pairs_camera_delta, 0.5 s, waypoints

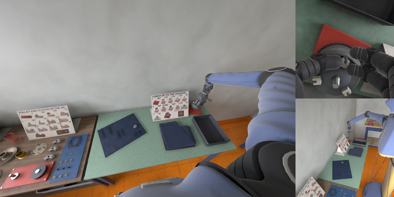R 580 87 1118, -1 76 65, -91 26 -32, 9, tips 0 -16 159, 15 17 165, -15 14 161. Base. Camera 1734, -1 -72 -69

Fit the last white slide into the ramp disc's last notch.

position x=+0 y=+0 z=+0 grip=+9 thumb thumb_x=+0 thumb_y=-5 thumb_z=+0 index index_x=+0 index_y=+6 index_z=+0 middle middle_x=+0 middle_y=+5 middle_z=+0 | base forward=+0 left=+0 turn_left=+0.0
